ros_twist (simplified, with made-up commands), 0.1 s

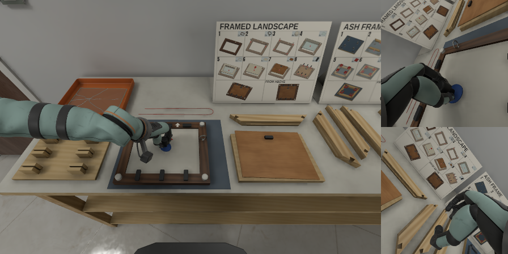R 443 -501 1041, 0 0 -100, 100 9 0, 22, tips 13 15 91, 13 63 91, 6 36 62. L 454 85 886, 2 -1 -100, -79 62 -2, 5, tips 13 -31 104, 18 -50 106, 3 -46 104. Base. Head 0 41. Camera 159 -2 1330, 63 0 -77, 0 -100 0

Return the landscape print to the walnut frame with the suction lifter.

right_twist: {linear: {x: 0.000, y: 0.003, z: 0.001}, angular: {x: 0.00, y: 0.00, z: 0.00}}
right_gripper: {position: 0.022}
right_thumb: {thumb_x: 0.000, thumb_y: 0.000, thumb_z: 0.000}
right_index: {index_x: 0.000, index_y: 0.000, index_z: 0.000}
right_middle: {middle_x: 0.000, middle_y: 0.000, middle_z: 0.000}
left_twist: {linear: {x: 0.026, y: -0.012, z: 0.000}, angular: {x: 0.52, y: 0.79, z: 0.00}}
left_gripper: {position: 0.000}
left_thumb: {thumb_x: 0.000, thumb_y: 0.000, thumb_z: 0.000}
left_index: {index_x: 0.000, index_y: 0.000, index_z: 0.000}
left_middle: {middle_x: 0.000, middle_y: 0.000, middle_z: 0.000}
cmd_vel: {linear: {x: 0.000, y: 0.000}, angular: {z: 0.00}}
head: {pan: 0.00, tilt: 0.00}
